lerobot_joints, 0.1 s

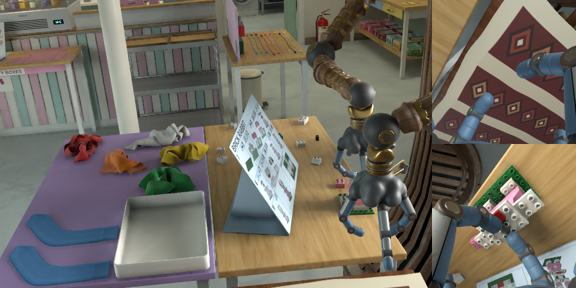R joints -18 48 -82 83 47 -91 103, 367 318 106, -1 0 -100, 99 -11 -1, 16, tips 0 -17 161, 146 0 157, 0 18 162, -146 0 158. L joints 96 80 -114 94 77 -67 -6, 451 706 158, 0 0 -100, -99 15 0, 53, tips 0 36 166, 146 0 158, 0 -36 166, -146 0 158. Torso joints 530. Base. Camera 858 1739 909, -2 -91 -41, -99 6 -8
{"right_j1.pos": -17.9, "right_j2.pos": 47.6, "right_j3.pos": -81.6, "right_j4.pos": 82.7, "right_j5.pos": 47.1, "right_j6.pos": -91.1, "right_j7.pos": 102.9, "right_grip.pos": 8, "right_thumb_x.pos": 0.0, "right_thumb_y.pos": -17.3, "right_thumb_z.pos": 160.6, "right_index_x.pos": 145.9, "right_index_y.pos": 0.0, "right_index_z.pos": 157.4, "right_middle_x.pos": 0.2, "right_middle_y.pos": 18.5, "right_middle_z.pos": 162.2, "right_ring_x.pos": -145.7, "right_ring_y.pos": 0.0, "right_ring_z.pos": 157.7, "left_j1.pos": 96.2, "left_j2.pos": 79.9, "left_j3.pos": -114.1, "left_j4.pos": 94.2, "left_j5.pos": 77.0, "left_j6.pos": -67.2, "left_j7.pos": -6.1, "left_grip.pos": 27, "left_thumb_x.pos": 0.0, "left_thumb_y.pos": 36.2, "left_thumb_z.pos": 166.1, "left_index_x.pos": 145.7, "left_index_y.pos": 0.0, "left_index_z.pos": 157.7, "left_middle_x.pos": 0.1, "left_middle_y.pos": -36.1, "left_middle_z.pos": 166.2, "left_ring_x.pos": -145.6, "left_ring_y.pos": 0.0, "left_ring_z.pos": 157.6, "t1.pos": 529.9, "forward.pos": 0.0, "left.pos": 0.0, "turn_left.pos": 0.0}

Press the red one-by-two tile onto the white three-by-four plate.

{"right_j1.pos": -17.7, "right_j2.pos": 47.7, "right_j3.pos": -81.5, "right_j4.pos": 83.4, "right_j5.pos": 47.0, "right_j6.pos": -91.8, "right_j7.pos": 103.2, "right_grip.pos": 10, "right_thumb_x.pos": 0.0, "right_thumb_y.pos": -21.3, "right_thumb_z.pos": 165.6, "right_index_x.pos": 146.0, "right_index_y.pos": 0.0, "right_index_z.pos": 157.3, "right_middle_x.pos": 0.2, "right_middle_y.pos": 18.5, "right_middle_z.pos": 163.2, "right_ring_x.pos": -145.9, "right_ring_y.pos": 0.0, "right_ring_z.pos": 158.2, "left_j1.pos": 96.2, "left_j2.pos": 79.9, "left_j3.pos": -114.1, "left_j4.pos": 94.3, "left_j5.pos": 77.0, "left_j6.pos": -67.2, "left_j7.pos": -6.0, "left_grip.pos": 27, "left_thumb_x.pos": 0.0, "left_thumb_y.pos": 36.3, "left_thumb_z.pos": 166.1, "left_index_x.pos": 145.9, "left_index_y.pos": 0.0, "left_index_z.pos": 158.1, "left_middle_x.pos": 0.1, "left_middle_y.pos": -36.4, "left_middle_z.pos": 165.7, "left_ring_x.pos": -146.1, "left_ring_y.pos": 0.0, "left_ring_z.pos": 158.3, "t1.pos": 529.5, "forward.pos": 0.0, "left.pos": 0.0, "turn_left.pos": 0.0}
